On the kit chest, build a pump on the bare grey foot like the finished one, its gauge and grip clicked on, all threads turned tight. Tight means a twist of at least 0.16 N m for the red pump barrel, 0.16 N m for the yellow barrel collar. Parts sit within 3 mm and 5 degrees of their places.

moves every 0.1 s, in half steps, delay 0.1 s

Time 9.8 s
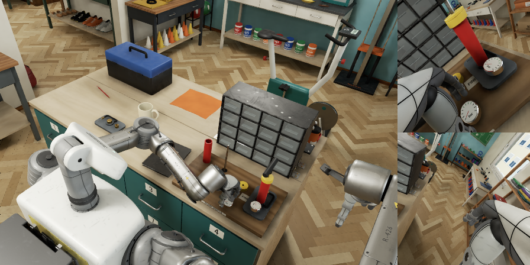C539 R615665374499600500581501559104t509490633i525612635m507613635r489613631e553629284 L545744440500600500434500425059t513486634i525412635m506411635r489456571e457691477

L496514498t500499500i500501500m500501500r501500500
Lt500497500i500502500m500502500r501500500
L498498499t499504501r500500501
Lt500499500i500502500m500501500
Lt501496500i500505500m500504500
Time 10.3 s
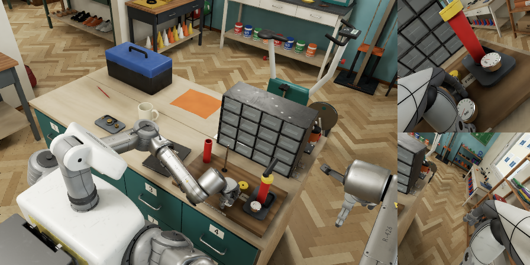C539 R615665374499600500581501559104t509490633i525612635m507613635r489613631e553629284 L545746440500600500434500425053t513483634i525414635m506414635r489456572e457693476

hold
Lt501496500i500505500m500504500
Lt501497500i500505500m500504500
Lt500497500i500505500m500504500
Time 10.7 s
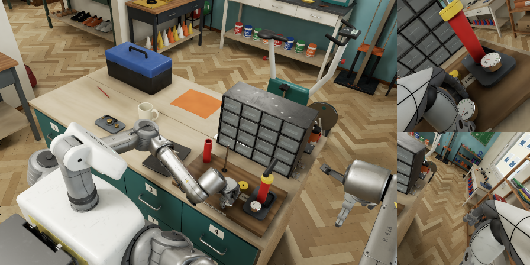C539 R615665374499600500581501559104t509490633i525612635m507613635r489613631e553629284 L545746440500600500434500425043t514478634i525420635m506419635r489456572e457693476

Lt500497500i500505500m501504500
Lt500501500i501500500m501504500
Li500499500m500504500
Lt501491499i499506499r500500499
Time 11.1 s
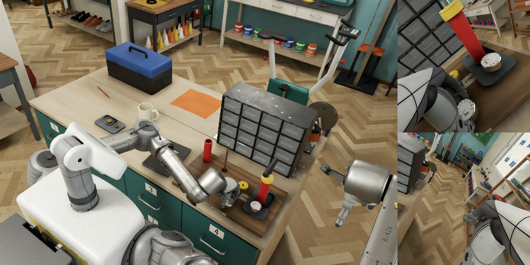C539 R615665374499600500581501559104t509490633i525612635m507613635r489613631e553629284 L545746440500600500434500425041t514478634i526421636m507422635r489456572e457693476

Lt503472493i498516497m499512496r500500497
Lt505456483i497524493m499520492
Lt504462486i498520494m500518493r500500497
Lt503465488m500517494r500500497
